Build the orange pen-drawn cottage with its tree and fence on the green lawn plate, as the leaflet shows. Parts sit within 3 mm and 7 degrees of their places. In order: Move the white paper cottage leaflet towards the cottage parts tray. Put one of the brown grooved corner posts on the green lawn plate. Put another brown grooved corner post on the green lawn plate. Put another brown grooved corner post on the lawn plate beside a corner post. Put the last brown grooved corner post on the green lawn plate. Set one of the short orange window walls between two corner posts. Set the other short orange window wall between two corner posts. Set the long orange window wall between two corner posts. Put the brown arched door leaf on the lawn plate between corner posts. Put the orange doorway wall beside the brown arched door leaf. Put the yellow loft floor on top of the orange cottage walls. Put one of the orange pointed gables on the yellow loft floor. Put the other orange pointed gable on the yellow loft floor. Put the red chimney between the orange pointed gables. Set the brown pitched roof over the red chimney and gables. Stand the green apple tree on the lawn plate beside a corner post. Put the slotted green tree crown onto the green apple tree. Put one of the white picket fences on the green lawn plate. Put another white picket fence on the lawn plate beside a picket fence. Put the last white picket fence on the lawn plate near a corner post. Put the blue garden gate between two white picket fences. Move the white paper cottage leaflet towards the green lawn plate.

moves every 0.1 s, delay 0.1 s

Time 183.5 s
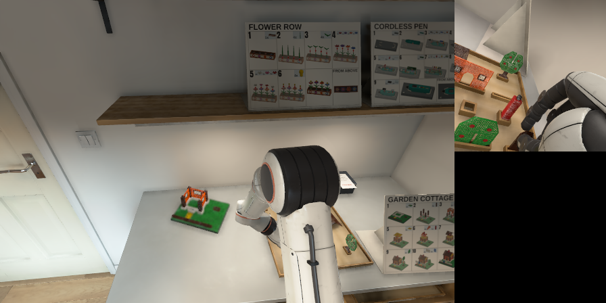C533 R571696367528596498593473475000t527569671i532599678m507544643r487547596l472549586e531558315

Ri499490498m501496492
Rt495505498i499490498
Rt493508497i500490498m500496493
R501500499500501500500t492511495m500496492
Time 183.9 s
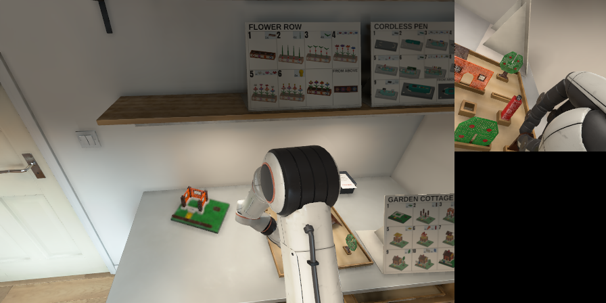C533 R571696367528596498593473475000t527569672i531589676m508544640r487547596l472549586e531558315

Rt491513494
Rt490514493
Rt490514493m500496492
hold
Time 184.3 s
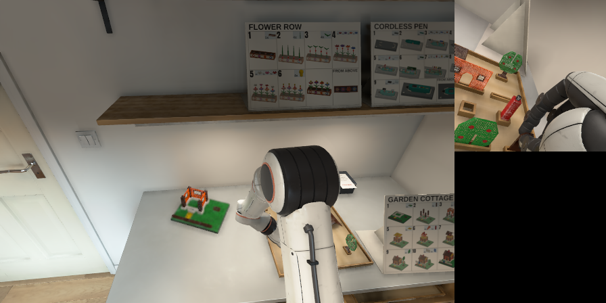C533 R571696367528596498593473474000t525571671i532588676m507544639r487547596l472549586e531558315

R500499500
R500496499
R500490499
R499481500501499500500
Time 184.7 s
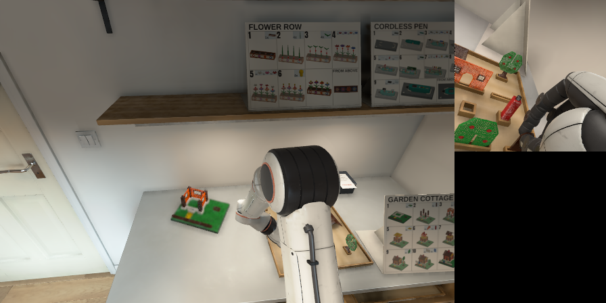C533 R571695367528596498593473474000t524571671i532588676m507545638r487547596l472549586e531557313

R496475501500497500500
R487473505500496500500
R477475511500494500500
R466480516500492500500
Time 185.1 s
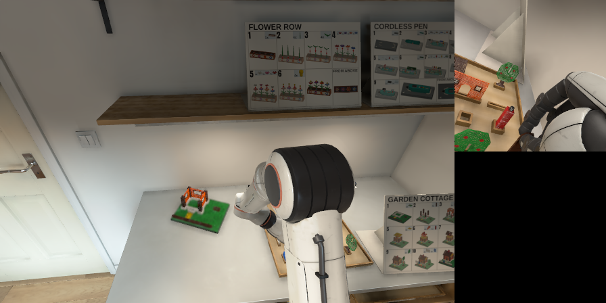C533 R567684369527596500594473478000t524571671i532588676m507545638r487547596l472549586e530552306

R459487520500490500500
R455491522500489500500
R454493522500488501500
R453494523500486501500
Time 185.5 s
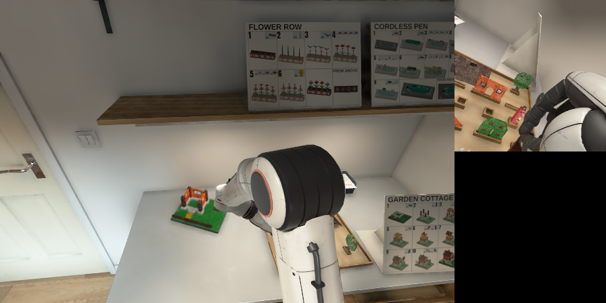C533 R552679377528596503596473491000t524571671i532588676m507545638r487547596l472549586e525553305

R454494522500486501500
R454493522500486502500
R454493523501485502500
R455493523501485501500
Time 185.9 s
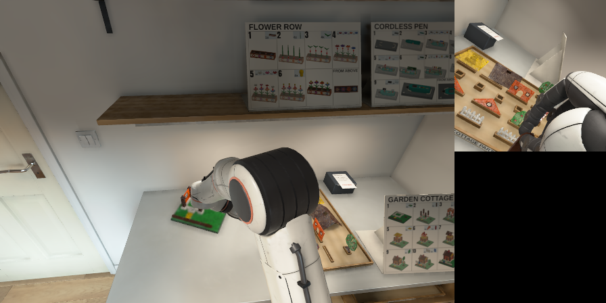C533 R528676389526596509595473513000t524571671i532588676m507545638r487547596l472549586e516555305

R455493522500485501500
R455494522500485502500
R455493522501485502500
R455493522501484502500
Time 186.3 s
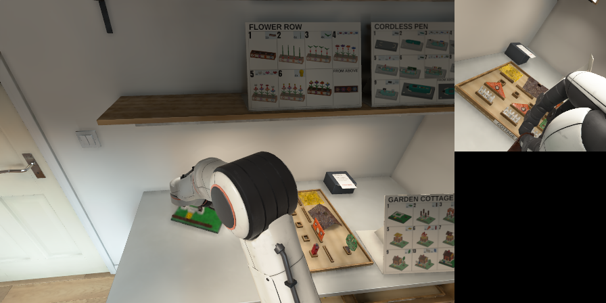C533 R511674398523596513591474532000t524571671i532588676m507545638r487547596l472549586e511557306

R454493523501484502500
R456493523501486501500
R455492522501486501500
R455492522501487502500
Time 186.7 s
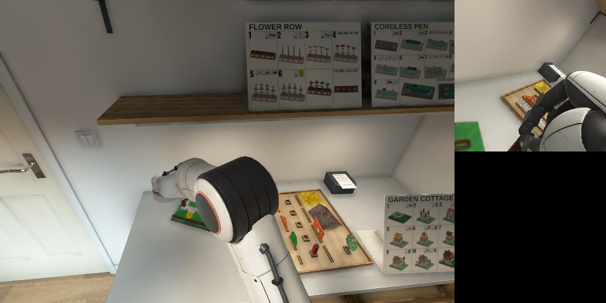C533 R490671408519597518582474551000t524571671i532588676m507545638r487547596l472549586e505560307

R455493523501488502500
R456494523501488502500
R460496520501490501500
R467500517501492501500
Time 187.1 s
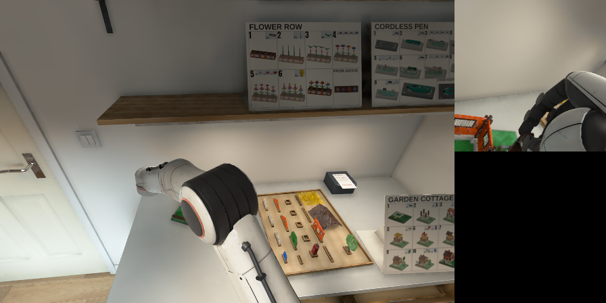C533 R468668420514597521571475566000t524571671i532588676m507545638r487547596l472549586e498568311

R475505513501494501500
R486507507501496502500
R495507502
R500505501501499501500
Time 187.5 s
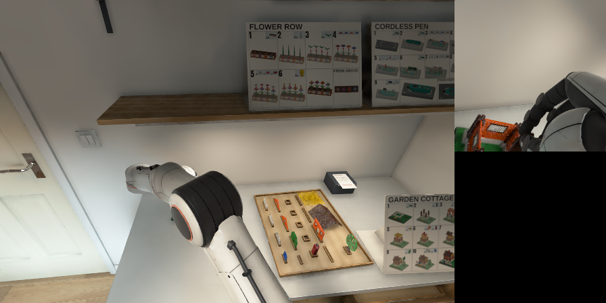C533 R458670424512597522566475571000t524571671i532588676m507545638r487547596l472549586e495572313

hold
R502499499
hold
R501499499
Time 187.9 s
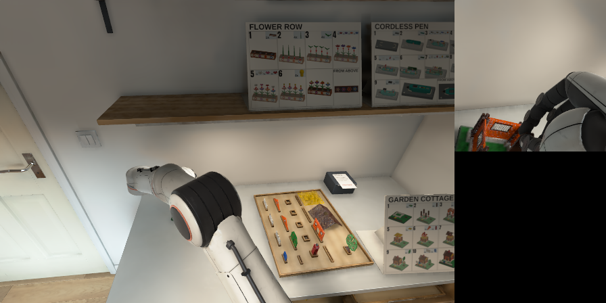C533 R458671425512597523565475572000t524571671i532588676m507545638r487547596l472549586e494572313

R501502499
R501506498
R501512497502501500500
R501517497502502500500
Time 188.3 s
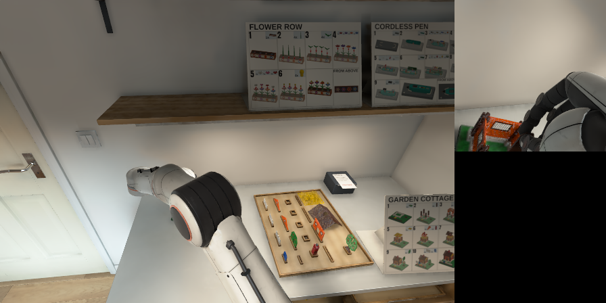C533 R458673425512597523565475572000t524571671i532588676m507545638r487547596l472549586e494573313

R501523497502502500500
R501526498
R501525498
R501520499
